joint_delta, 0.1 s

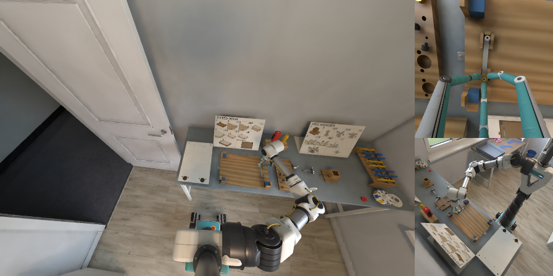R joints 42 57 -49 94 66 -90 -33, 552 -432 894, 0 0 -100, 49 87 0, 17, tips 0 -14 199, 13 8 199, -13 8 199. Torso joints 470. Base. Camera 50 -7 1984, 57 4 -82, 6 -100 -1

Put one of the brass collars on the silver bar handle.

R500500500500500500500504t500498500i502501500m498501500 B500500500
